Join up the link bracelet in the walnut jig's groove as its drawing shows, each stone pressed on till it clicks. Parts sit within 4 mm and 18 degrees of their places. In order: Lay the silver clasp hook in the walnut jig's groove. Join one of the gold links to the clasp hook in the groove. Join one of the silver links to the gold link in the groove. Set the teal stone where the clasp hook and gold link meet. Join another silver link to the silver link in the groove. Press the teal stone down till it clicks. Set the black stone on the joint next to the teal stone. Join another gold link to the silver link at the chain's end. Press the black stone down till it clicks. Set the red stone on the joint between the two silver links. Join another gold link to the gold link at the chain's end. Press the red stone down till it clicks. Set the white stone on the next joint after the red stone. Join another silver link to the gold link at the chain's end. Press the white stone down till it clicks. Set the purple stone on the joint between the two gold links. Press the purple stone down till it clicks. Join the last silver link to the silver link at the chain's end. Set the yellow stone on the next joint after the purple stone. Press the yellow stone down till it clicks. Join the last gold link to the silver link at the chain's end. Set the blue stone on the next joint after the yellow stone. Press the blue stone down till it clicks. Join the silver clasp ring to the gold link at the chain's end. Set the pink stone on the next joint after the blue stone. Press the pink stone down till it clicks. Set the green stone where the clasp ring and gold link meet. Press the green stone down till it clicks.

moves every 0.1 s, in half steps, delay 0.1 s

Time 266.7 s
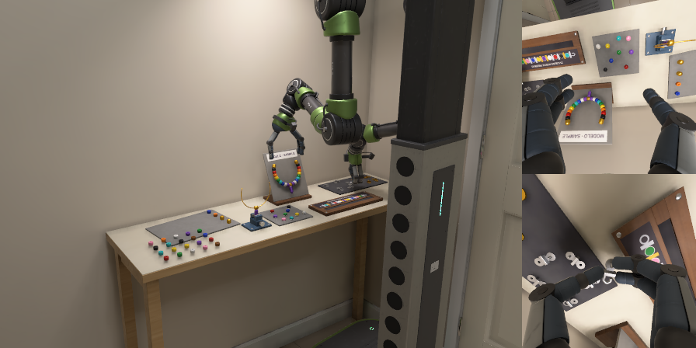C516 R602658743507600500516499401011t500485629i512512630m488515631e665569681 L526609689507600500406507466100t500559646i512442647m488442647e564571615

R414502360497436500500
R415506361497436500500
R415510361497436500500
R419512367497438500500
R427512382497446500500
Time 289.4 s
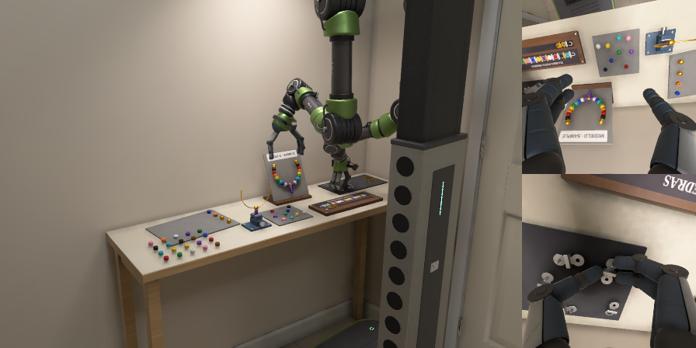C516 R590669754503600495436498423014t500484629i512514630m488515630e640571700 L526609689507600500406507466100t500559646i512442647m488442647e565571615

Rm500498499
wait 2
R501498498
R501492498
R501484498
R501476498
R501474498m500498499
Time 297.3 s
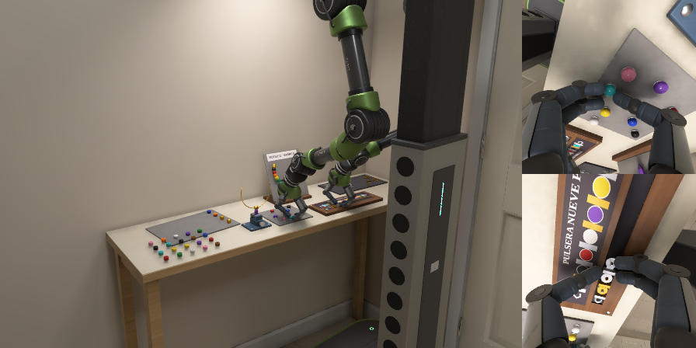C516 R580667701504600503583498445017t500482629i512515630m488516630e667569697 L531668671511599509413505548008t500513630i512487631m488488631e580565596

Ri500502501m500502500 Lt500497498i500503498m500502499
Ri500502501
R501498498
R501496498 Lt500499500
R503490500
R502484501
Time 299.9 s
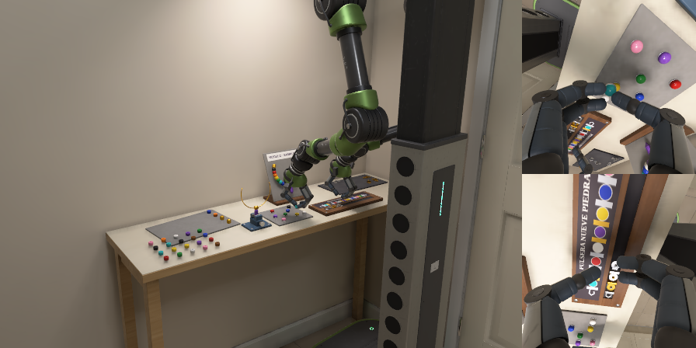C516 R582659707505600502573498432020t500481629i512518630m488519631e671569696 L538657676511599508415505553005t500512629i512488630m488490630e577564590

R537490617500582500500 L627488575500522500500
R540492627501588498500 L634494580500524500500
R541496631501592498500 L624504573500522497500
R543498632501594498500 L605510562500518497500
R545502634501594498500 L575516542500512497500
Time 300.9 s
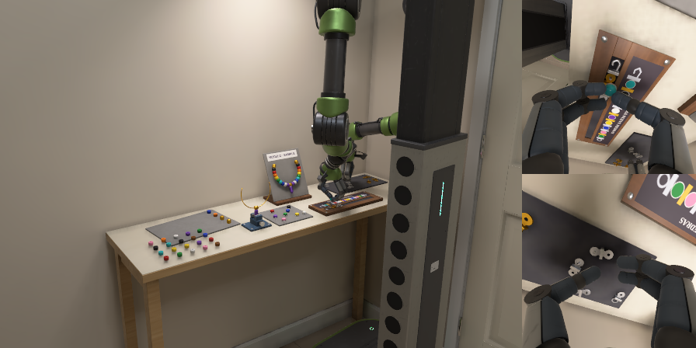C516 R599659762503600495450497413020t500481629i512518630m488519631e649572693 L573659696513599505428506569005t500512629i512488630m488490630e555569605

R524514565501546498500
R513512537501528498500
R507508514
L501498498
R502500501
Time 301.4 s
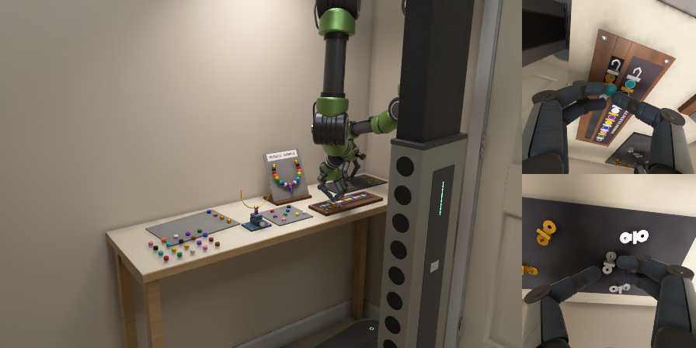C516 R603662773502600495428498431020t500481629i512518630m488519631e640571703 L573659696513599505428506569005t500512629i512488630m488490630e555569604

hold
hold
hold
L501500498
hold
hold
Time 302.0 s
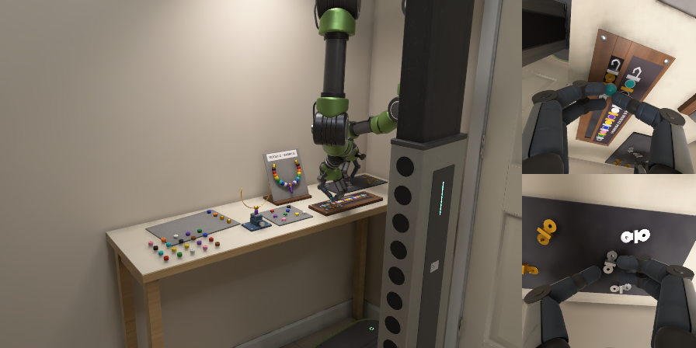C516 R603662774502600495428498430020t500481629i512518630m488519631e640571703 L573659696513599505428506569005t500512629i512488630m488490630e555569605

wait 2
R500504497 L501504498
R501510496 L501508498
R499516494 L503514497
R502522494500498500500 L503518497
R501522496 L504520495
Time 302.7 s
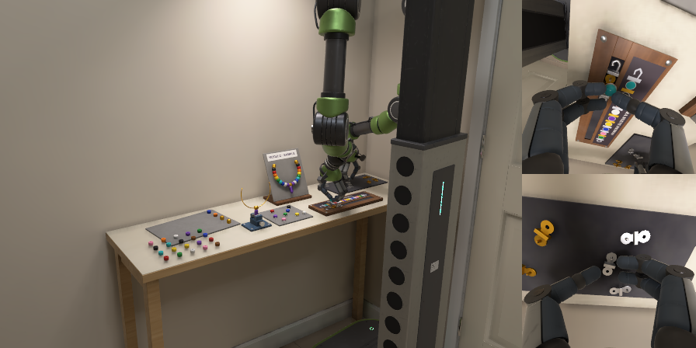C516 R603664773502600495428498430020t500481629i512518630m488519631e639571704 L573660696513599505428506569005t500512629i512488630m488490630e555570605

R503522497 L503518497
R501516498 L503514497
R501512498 L501510498
L501508498
hold
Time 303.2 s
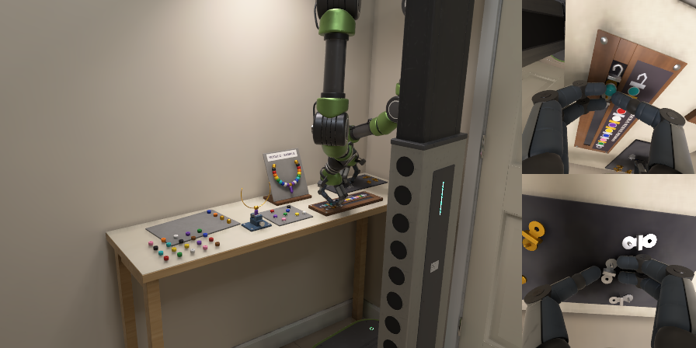C516 R603668773502600495429498430020t500481629i512518630m488519631e638571705 L573664696513599505428506569005t500512629i512488630m488490630e555570606

Rt500499501 L501504498
L501504498
hold
Lt500499500
hold
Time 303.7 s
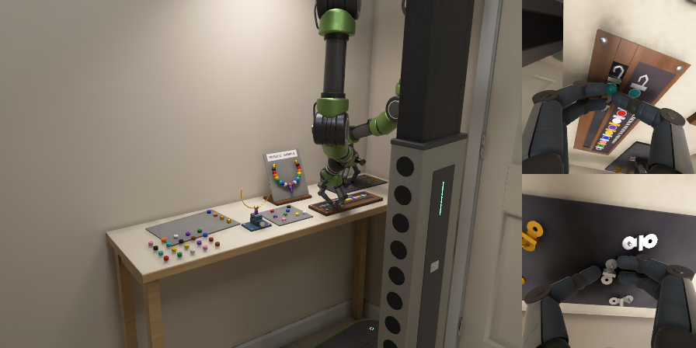C516 R603668773502600495429498430020t500481629i512518630m488519631e638571705 L573665696513599505428506569005t500512629i512488630m488490630e556570607

hold
hold
R501502498t500505500i500495500m500495500 Li500502499
Lt500500499i500501500
Rm500495500 Lt500502500i500498500m500498500
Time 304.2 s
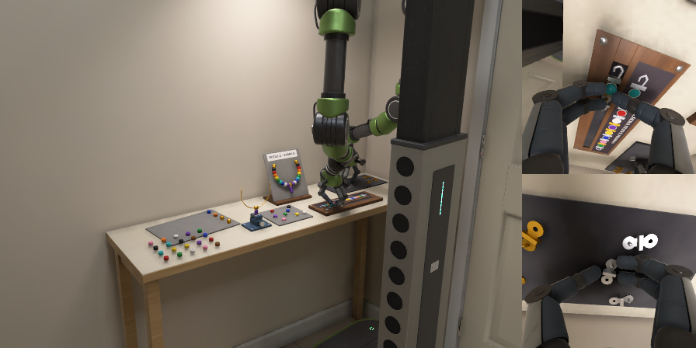C516 R603668773502600495429498430017t500483629i512516631m488517631e638571705 L573665696513599505428506569005t500512629i512488630m488490630e556570607

R500502497t500502499i500499499m500499499 Lt500503500i500497500m500497500
Rt500502499i500499499m500499499 L500496500m500497500
Rt500503499m500498499 L498492499t500502500i500499500
R500502497i500499500 L498488499m500498500
L500490497t500496500i500504500m500503501
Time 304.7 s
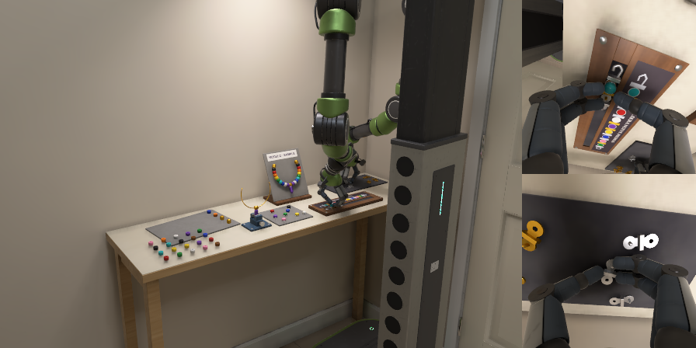C516 R603669773502600495429498430012t500485629i512513630m488515630e638571706 L573664696513599505428506570011t500515629i512486630m488487630e556570607

R500498497 L501492498i500505500m500504501
R500492497 Lt500496501
R500484497 L500498500t500496500i500505500m500505500
R501476498m500497499 Lt500495500i500505500m500505500
R501474498 L500502497t500495500i500505500m500505500
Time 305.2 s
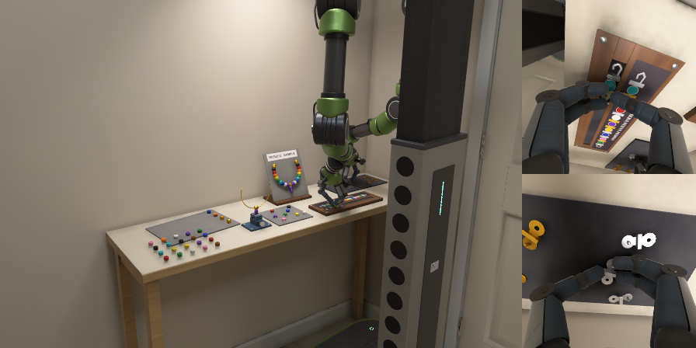C516 R603667773502600495429498430011t500486629i512513630m488515631e638571705 L573663696513599505428506569001t500509629i512492630m488492631e556570606

R501474498 L500506497t500499499i500501499m500501499
R501478498 L501514498t500497498i500502499m500502499
R501482498 L501518498
L501524496
L499528494500502500500
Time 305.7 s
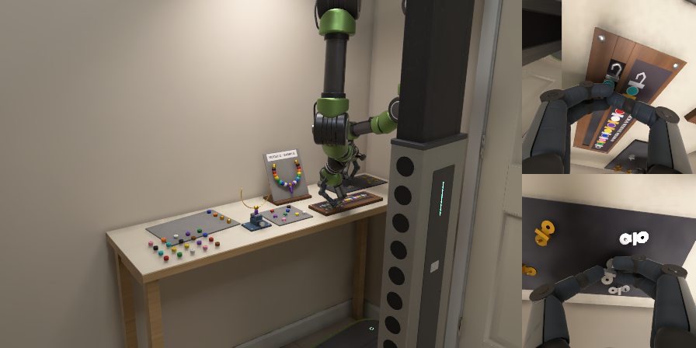C516 R603662773502600495429498430011t500486629i512513630m488515631e640571703 L573664697513599505428505570000t500506628i512496628m488495630e556570607

L501530493
L501532493t500499501
L501532493
L499532492
hold
L501532490
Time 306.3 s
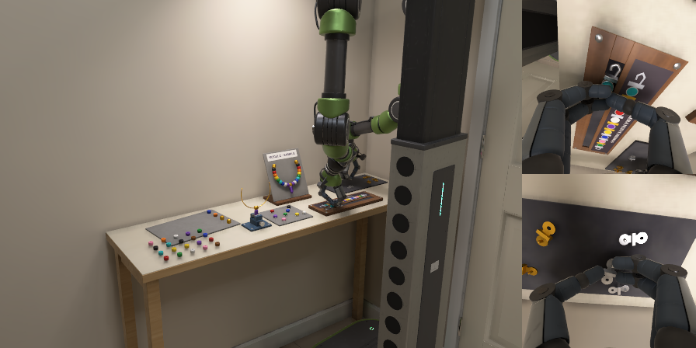C516 R603662773502600495429498430011t500486629i512513630m488515631e640571703 L573665697512599506429505570000t500505625i512494625m488496630e556570608

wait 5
R500500503
hold
hold
hold
R498494496500496500500 L501526490
R496488489500492500500 L501520490
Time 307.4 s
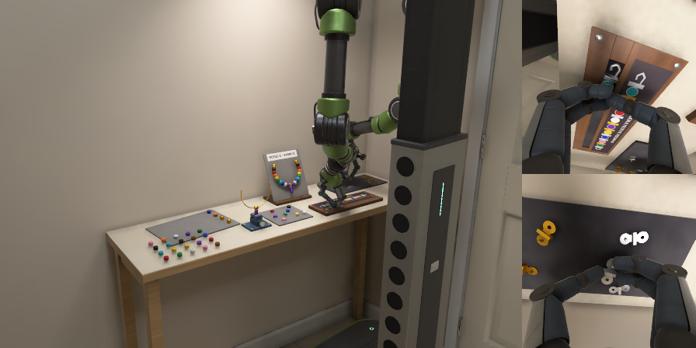C516 R603662773502600495429498430011t500486629i512513630m488515631e640571703 L573665697512599506429505570000t500505625i512494625m488496630e556570608

R492486470500476500500 L501510490
R488484446500460500500 L501498490
R483486418500440500500 L501490493
R478484395500424500500 L501486493
R475488383500414500500 L501484496t500502501i500497502m500497500
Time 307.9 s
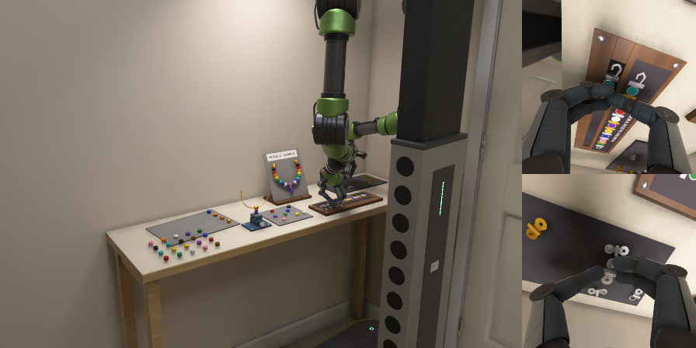C516 R600659763504600496451498413011t500486629i512513630m488515631e646572696 L573664696513599505429506570000t500506628i512496629m488495630e556570607

R472490378500408500500 L500486497t500509501i500491501m500491500
R472496378499408502500 L496486499500496500500t500513501i500487501m500488500
R473500376499406502500 L486484501501492498500t500511501m500489501
R473504376499406502500 L462480505501480498500
R473506376499406502500 L434478507503466497500m500497500
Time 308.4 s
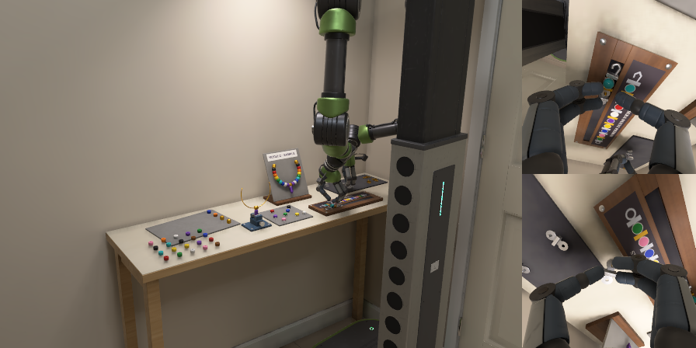C516 R594658734506600500525499403011t500486629i512513630m488515631e668569686 L570660696513599506426506567018t500518630i512483630m488483631e556569604

R472510378499408502500 L402480512504448495500
R474514382497412500500 L376484514504434495500
R475516396496424502500 L361494514507426495500
R481516414496438502500 L359502515505426497500
R488516443496458502500 L375510513505434497500
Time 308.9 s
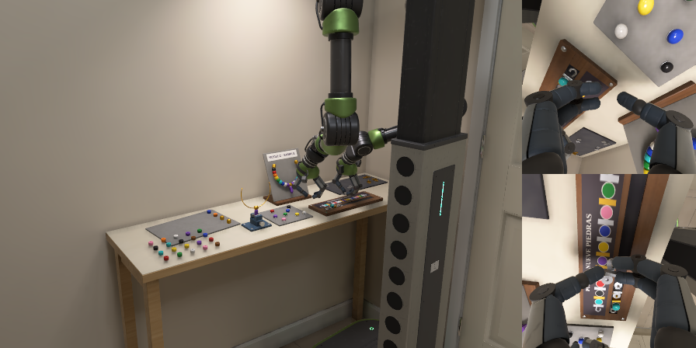C516 R589660712505600503574498432011t500486629i512513630m488515631e676567692 L548657699513598515405508531020t500519630i512482631m488482631e562570604

R491516467497476500500 L397514511504446498500
L430518506504464501500
R498506493i500499500m500496498 L461518504502480501500
L484514500500490503500
hold
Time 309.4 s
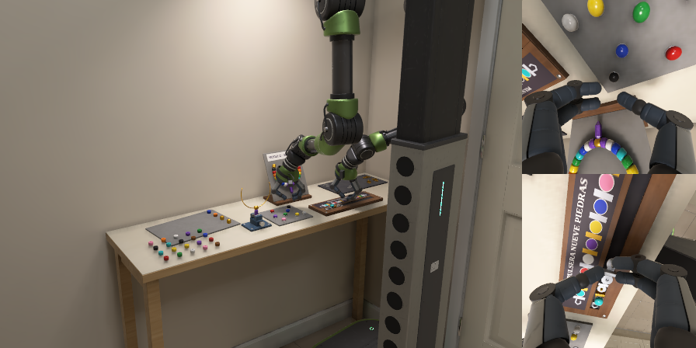C516 R587662706505600503583498444011t500485629i512512630m488515631e676567695 L530660701509597521400509500020t500519630i512482631m488482631e565571612

hold
hold
hold
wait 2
R497502497 L498504499
R494504495 L498510499
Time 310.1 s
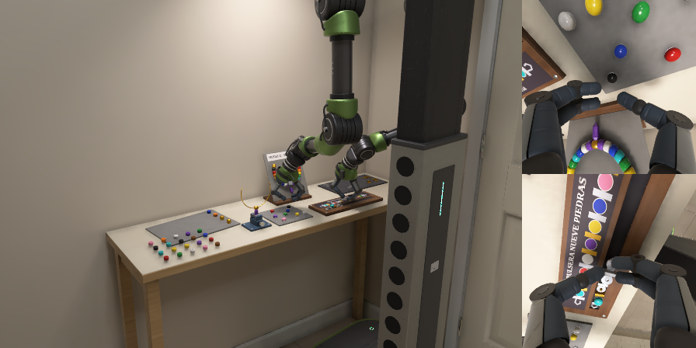C516 R587662706505600503583498444011t500485629i512512630m488515631e676567695 L529661701508597521400508499020t500519630i512482631m488482631e565571613

R489508491 L498518499
R488512490 L501524498
R489514491 L501526498
R492514494 L501524498
R495512496 L501518498
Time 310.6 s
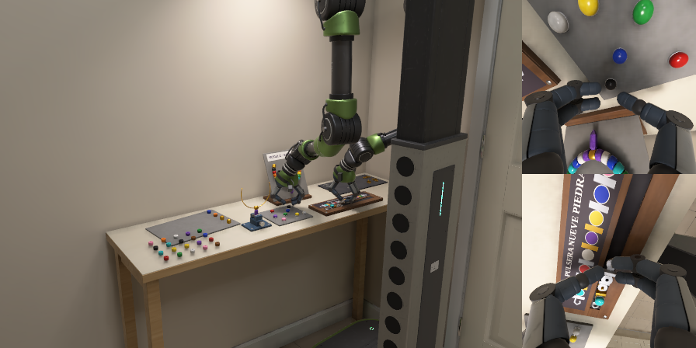C516 R585665705505600503583498444011t500485629i512512630m488515631e673568696 L529666701508597521400508499020t500519630i512482631m488482631e564571615

R500510497 L501512498
R501508498 L501506498
R501506498
hold
hold
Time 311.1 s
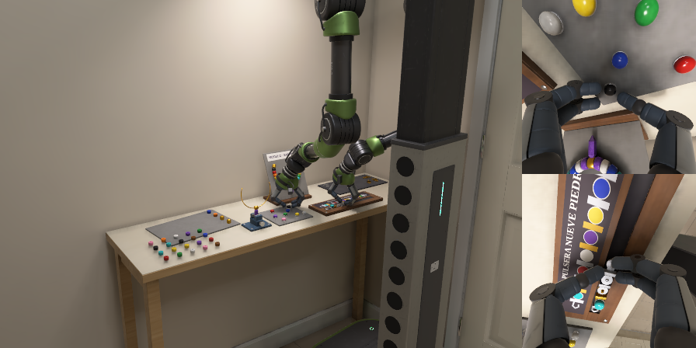C516 R585667704505600503583498444011t500485629i512512630m488515631e672568696 L529667701508597521400508499020t500519630i512482631m488482631e564571616

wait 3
Rt500501500m500498499 Lt500495500i500505500m500505500
Rt500501500m500499500
Rt500498500i500502500m500502500 Lt500495500i500505500m500505500
Rt500497500i500503500m500503500 Lt500495500i500505500m500505500
Rt500496500i500504500m500504500 Lt500498498i500502499m500501499
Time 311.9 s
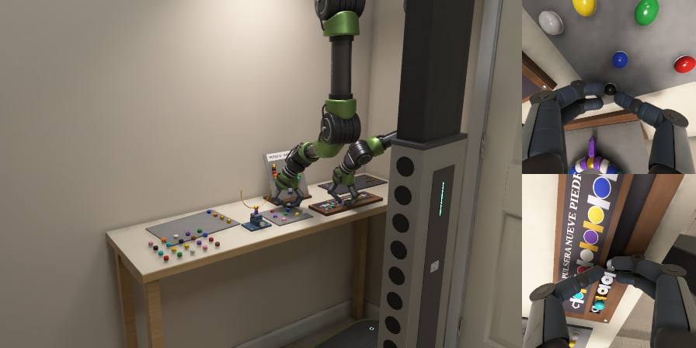C516 R585667704505600503583498444012t500485629i512512630m488516631e672568696 L529667701508597521400508499011t500514630i512487631m488486631e564571616

Lt500497498i500502499m500502499
Rt500498500m500501500 Lt500497498i500503498m500502499
Rt500498500 Li500503499
Lt500498500
hold
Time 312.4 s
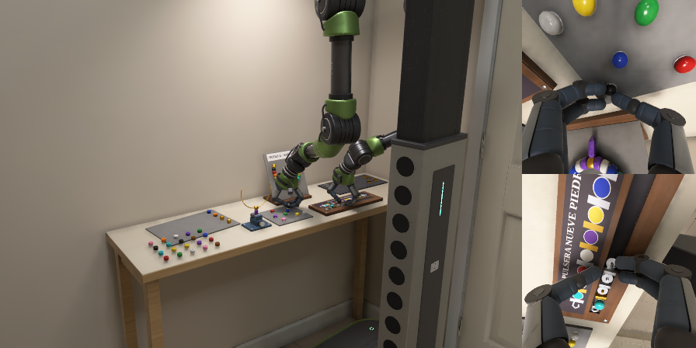C516 R585667704505600503583498444020t500481629i512516630m488519631e672568696 L529667701508597521400508499005t500511628i512488631m488490629e564571616

hold
R501496498
R501490498 Li500504498
R501484498i500502500
R500480500 L500498500
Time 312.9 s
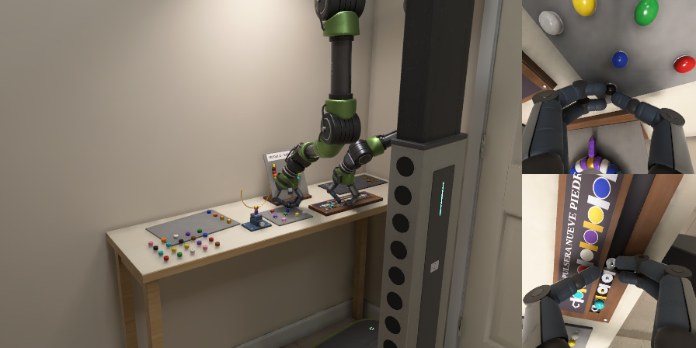C516 R585666704505600503583498444020t500480629i512516630m488519631e672568696 L529667701508597521400508499005t500511629i512488631m488490629e564571616

R502478501i500502501 L500494500
R500480500 L500488500
R501484498 L501480498
L501476498
R501494498 L501472498
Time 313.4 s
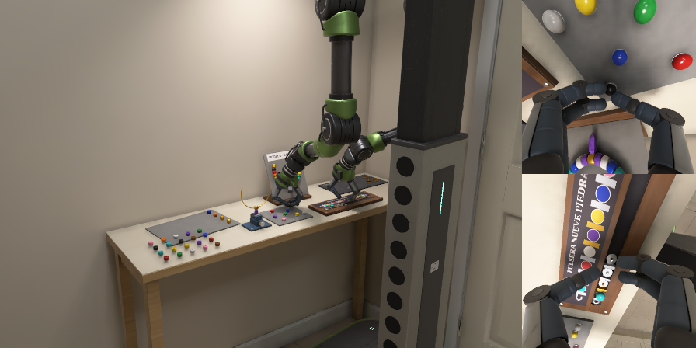C516 R585662704505600503583498444021t500480629i512518631m488519631e674568696 L529666701508597521400508499005t500511629i512488631m488490629e564571615

L501476498
L500480497
L501488498
hold
hold
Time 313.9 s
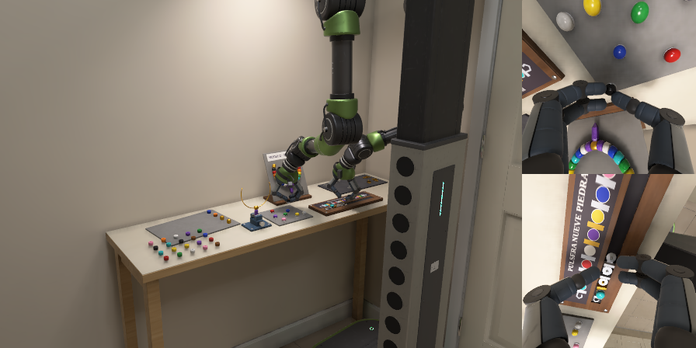C516 R585661704505600503583498444021t500480629i512518631m488519631e674568696 L529661701508597521400508499005t500511629i512488631m488490629e565571613

hold
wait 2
R502496501502502501500 L506490499501504498500
R505492507502508501500 L517484498501508498500
R513490522500524500500 L542476496500520500500
R522490536499540502500 L575476495500534500500
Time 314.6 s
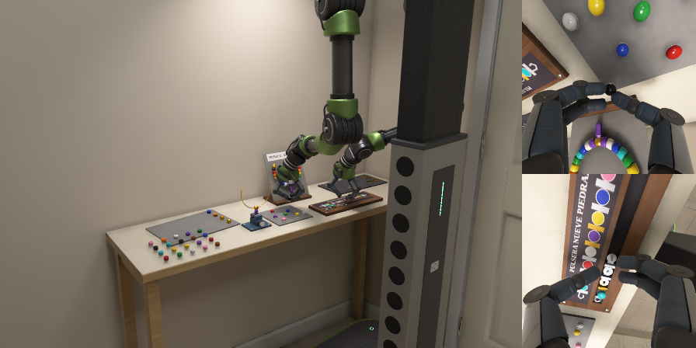C516 R585661705504600503581498442021t500480629i512518631m488519631e675568696 L531659701509597521400509502005t500511629i512488631m488490629e565571612

R533490554499562502500 L612476494500552500500
R540490567499578502500 L640480495500566500500
R544488578499588502500 L657488493500574500500
R546490583500594503500 L659496494501574498500
R546492585500596503500 L640504495500566497500
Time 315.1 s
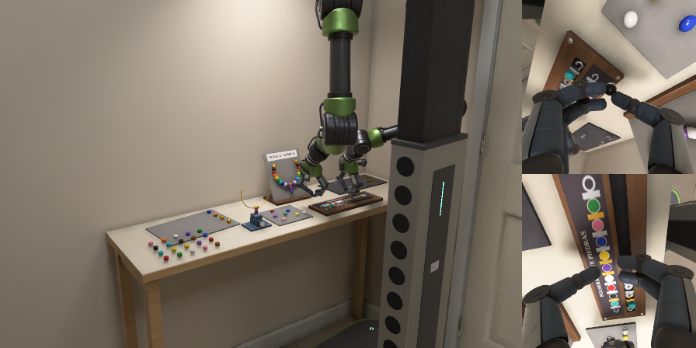C516 R593658719504600499542497409021t500480629i512518631m488519631e676567691 L558655700516598515410508544005t500511629i512488631m488490629e561569604

R547494584502596501500 L616510495500554497500
R549494585502596501500 L578516497500538497500
R549496585503596503500 L545518499500522497500
R546498585503596503500 L520512498
R547500584502594501500 L507506498
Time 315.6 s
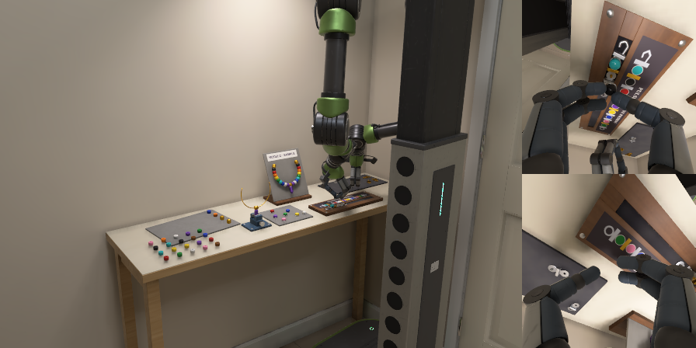C516 R603657737499600497470497405021t500480629i512518631m488519631e669568684 L578658699520597509429509570005t500511629i512488631m488490629e555570605

R547500584503594500500
R547502584503596500500
R547504584503596500500
R547506584503596500500
R547506584503596500500
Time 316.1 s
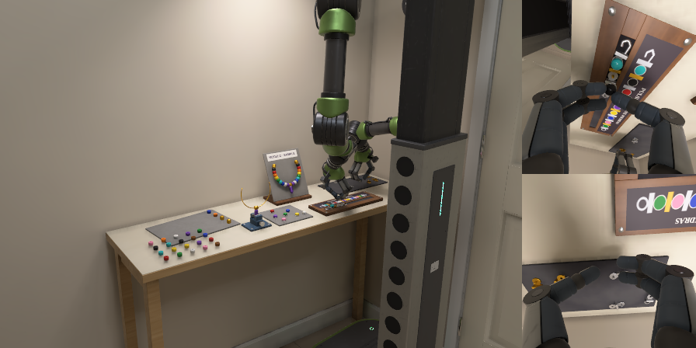C516 R613658756497600500415497448021t500480629i512518631m488519631e655571686 L578658699521597509429509570005t500511629i512488631m488490629e555570606

R547508584504596498500
R547508584504594498500
R545508580504590498500
R539508569503578500500
R532510555501562498500
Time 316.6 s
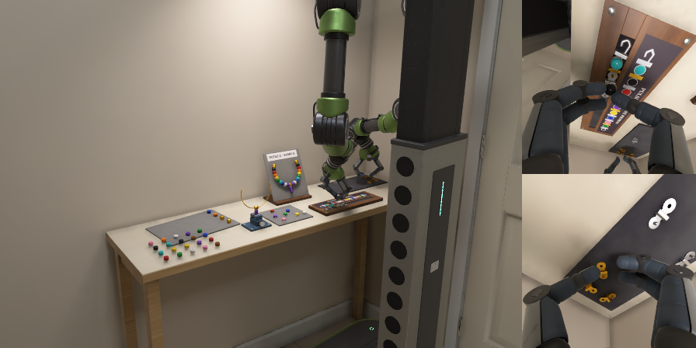C516 R623660774498600504401498517021t500480629i512518631m488519631e643572701 L578658699521597509429509570005t500511629i512488631m488490629e555570606

R522510536501542498500
R513508519501524498500
hold
hold
hold
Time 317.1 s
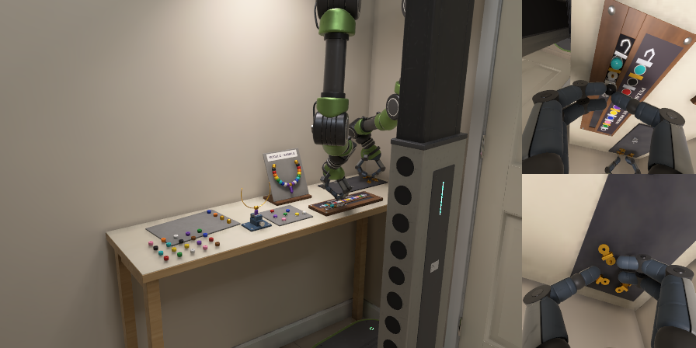C516 R627662781500600505409498541021t500480629i512518631m488519631e640570712 L578658699521597509429509570005t500511629i512488631m488490629e555570605

hold
hold
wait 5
R501498496
hold
hold
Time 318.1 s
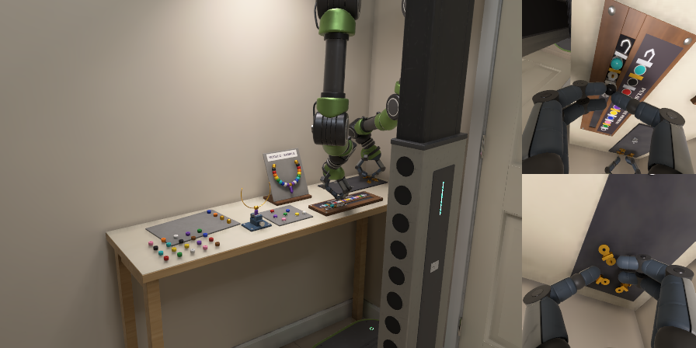C516 R627662780500600505409498541021t500480629i512518631m488519631e640570712 L578658699521597509429509570005t500511629i512488631m488490629e555570606

hold
R501504498500502500500 L501504498
R501510498 L501510498
R501518498 L500516497
R503522497 L500520497
R501522498 L500520497
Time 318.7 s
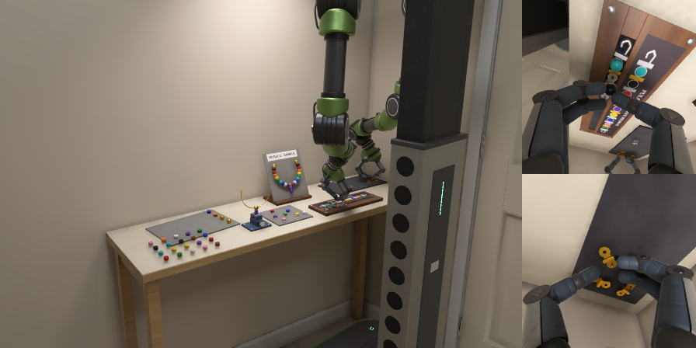C516 R627665780500600505409498542021t500480629i512518631m488519631e639570713 L578661699521597509429509570005t500511629i512488631m488490629e556570606

R500520497 L500518497
R500516497 L500514497
R500512497 L498510499
L500508500
L501506498
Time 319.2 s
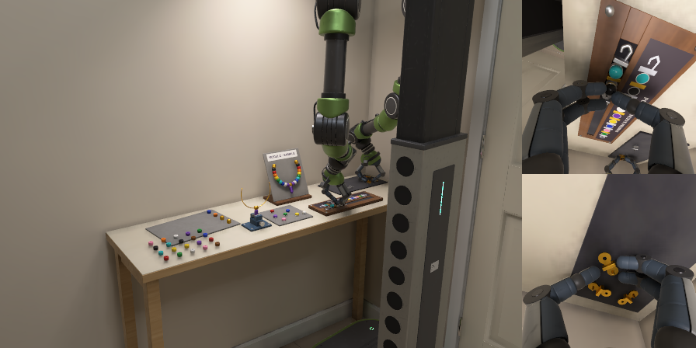C516 R627669780500600505409498542021t500480629i512518631m488519631e639569715 L578664699521597509429509570005t500511629i512488631m488490629e556570608

L501504498
L501504498
Rt500500501
hold
hold
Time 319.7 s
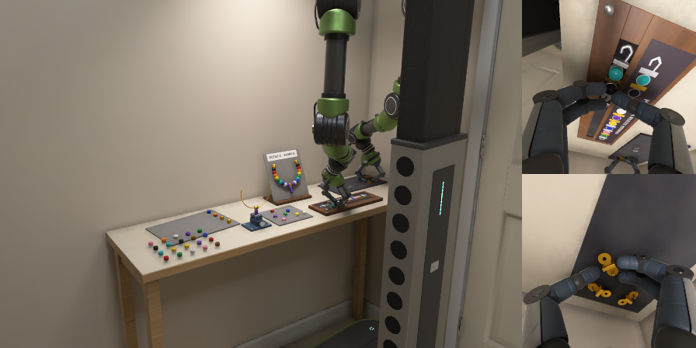C516 R627668780500600505409498542021t500480629i512518631m488519631e639569715 L578665699521597509429509570005t500512629i512488631m488490629e556570608

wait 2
R500502500t500505500i500495500m500495500 Lt500499500i500502499
Lt500501500i500501500
Rt500501500i500499500m500499500 Lt500502500i500498500m500498500
R499502502t500503499i500499499m500498499 Lt500503500i500497500m500497500
Ri500499499 L500496500m500497500
Rt500503499i500498499 L500492500t500502500
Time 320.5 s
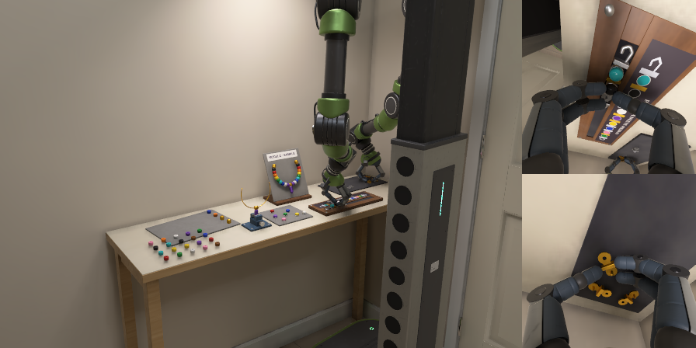C516 R627669780501600505409498542015t500483629i512515631m488516631e638569716 L578665699521597509429509570008t500513629i512487631m488489629e556570608

R500502500 L500488500m500498500
R500500500m500498499 L500488500t500496500i500504500m500503501
R500496500 Li500505500
R500492500 L500496500t500495500i500505500m500504501
R500484500 Lt500495500i500505500m500505500
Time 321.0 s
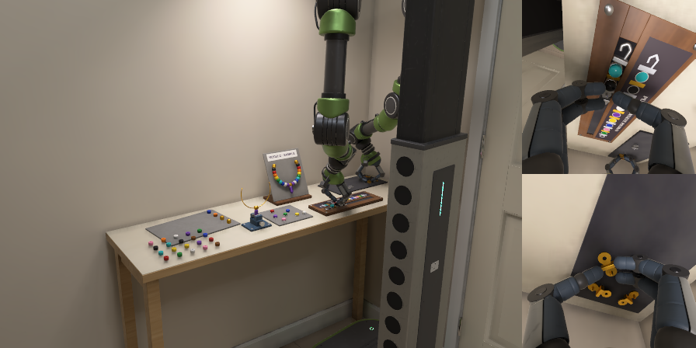C516 R627669780500600505409498542014t500484629i512514630m488515631e638569716 L578663699521597509429509570006t500512629i512488631m488489630e556570607

R501478498i500498499 Lt500495500i500505500m500505500
R501474498 L501502498t500498500i500503500m500502500
R501474496 L501508498t500498499i500502499m500502499
R500476497 L501514498t500498499i500502499m500502499
R500482500 L501518498
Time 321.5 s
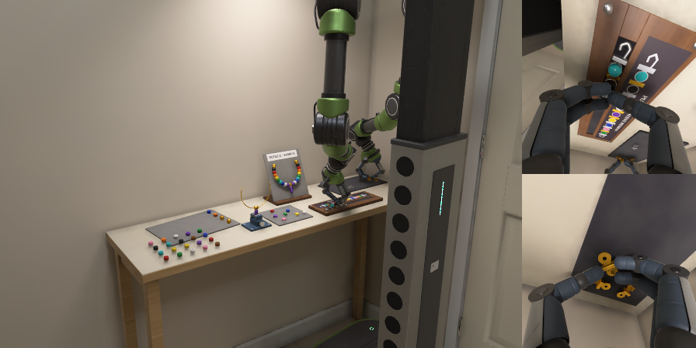C516 R627664780500600505409498542012t500485629i512515630m488514630e639570713 L578663700521597509429509570000t500507629i512494630m488494630e556570608

R500490500 L501524498
L501528496
L501532496500500500500
L501532493
L501534493
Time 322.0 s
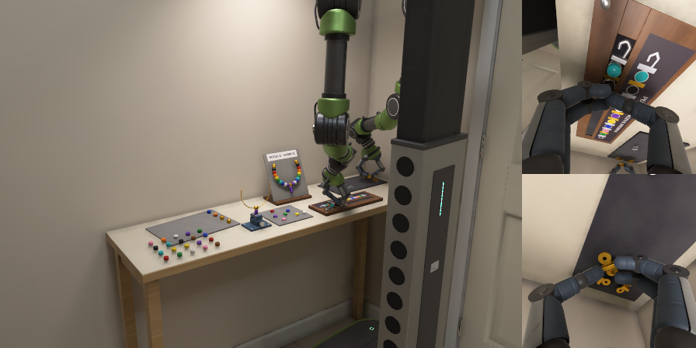C516 R627662780500600505409498542012t500485629i512515630m488514630e640570712 L578664700521597509429508570000t500505626i512494626m488495630e556570609

hold
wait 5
R500500503
hold
hold
hold
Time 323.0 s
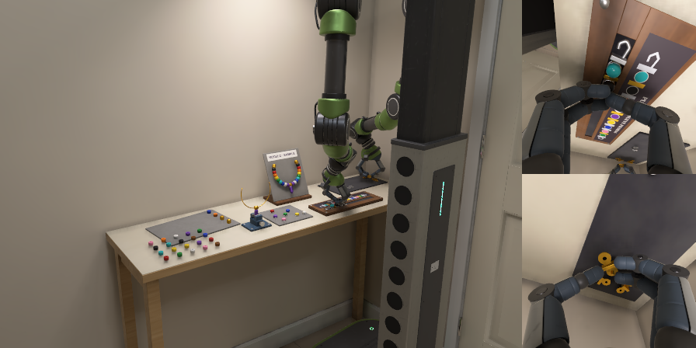C516 R627662780500600505409498542012t500485629i512515630m488514630e640570713 L578665701520597509429508570000t500504625i512493625m488495630e557570609

L502526491
R500498500 L502520491
R497494495502502501500 L501510493
R493488484504504501500 L499500492
R482484459506514502500 L499492492
R470482430507524504500 L501486493
R452484395506536505500 L499484494t500503501i500497502m500497500
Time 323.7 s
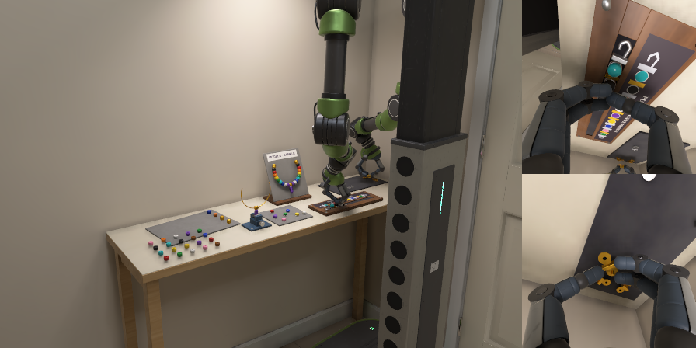C516 R626661778500600507410497544012t500485629i512515630m488514630e641571709 L578664700521597509429509570000t500505628i512495628m488495630e556570608

R440486369502546507500 L498484496t500509501i500491501m500491501
R431490351499552507500 L493486496500498500500t500513501i500488501m500488501
R428494346498556506500i500497499 L484484497500492500500
R428498343495556506500 L457484492499478502500i500494500m500494500
R428502343493556505500 L425482487500462503500
